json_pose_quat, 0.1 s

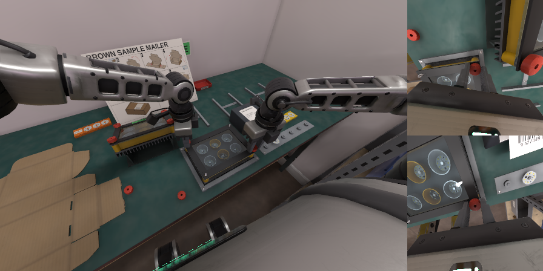R 297 -298 75, 0 0 -100, 3 -100 0, 25. L 412 -89 76, 0 0 -100, 96 -28 0, 24. Base. Head -23 50. Camera 111 -30 463, 59 -25 -77, -39 -92 0
{"right": {"position": [0.297, -0.298, 0.075], "rotation": [0.001, -1.000, -0.015, 0.000], "gripper": 0.025}, "left": {"position": [0.412, -0.089, 0.076], "rotation": [0.001, 0.800, 0.600, -0.001], "gripper": 0.024}, "base": [0.000, 0.000, 0.000], "head": [-0.396, 0.871]}

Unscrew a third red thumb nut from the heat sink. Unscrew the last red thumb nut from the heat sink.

{"right": {"rotation": [-0.003, -0.978, -0.208, 0.002], "gripper": 0.019}, "left": {"gripper": 0.019}}
